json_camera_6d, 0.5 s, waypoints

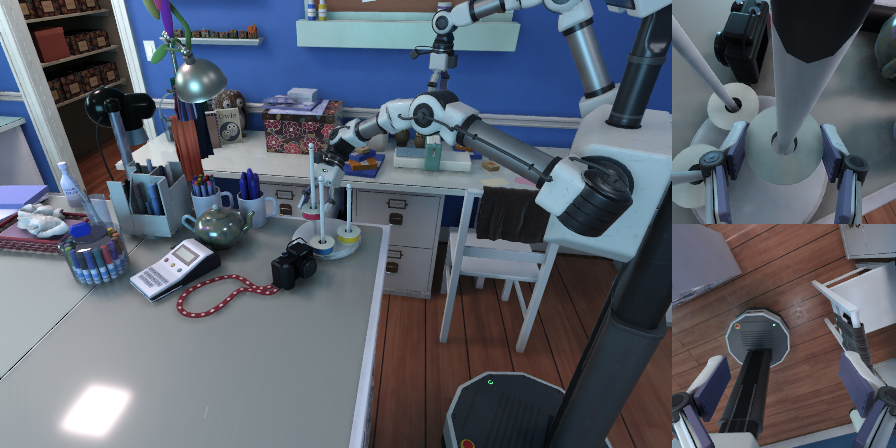R 329 -416 1356, 1 85 53, 53 -45 72, 96. L -64 -41 1169, -39 91 -13, -83 -29 47, 64. Camera 684, -1 -85 -53
{"right": {"position": [0.329, -0.416, 1.356], "rotation": [-0.851, -0.270, 0.451, 0.526, -0.450, 0.722], "gripper": 0.096}, "left": {"position": [-0.064, -0.041, 1.169], "rotation": [-0.394, -0.292, -0.872, -0.833, -0.288, 0.473], "gripper": 0.064}}

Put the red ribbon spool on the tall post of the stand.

{"right": {"position": [0.329, -0.416, 1.356], "rotation": [-0.851, -0.270, 0.451, 0.526, -0.451, 0.722], "gripper": 0.096}, "left": {"position": [-0.063, 0.009, 1.200], "rotation": [-0.395, -0.289, -0.872, -0.831, -0.292, 0.473], "gripper": 0.056}}
